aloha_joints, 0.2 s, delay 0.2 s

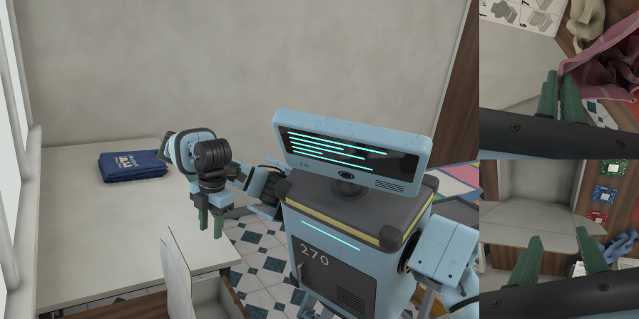R joints 137 52 -81 119 121 -106 74, 353 -223 1205, 0 1 -100, 0 100 1, 42. L joints 63 52 -45 115 24 -75 134, 594 316 1000, 79 10 -60, -61 13 -78, 5. Torso joints 460. Base. Camera 928 371 1769, -68 -61 -40, -68 73 6
[1.104, 0.912, -0.778, 2.014, 0.419, -1.303, 2.344, 0.05, 2.399, 0.903, -1.418, 2.082, 2.113, -1.856, 1.284, 0.38, 0.460, 0.000, 0.000, 0.000]

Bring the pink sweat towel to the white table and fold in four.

[1.224, 0.923, -0.755, 2.052, 0.492, -1.423, 2.241, 0.06, 2.402, 0.903, -1.416, 2.082, 2.115, -1.858, 1.285, 0.38, 0.459, 0.000, 0.000, 0.000]
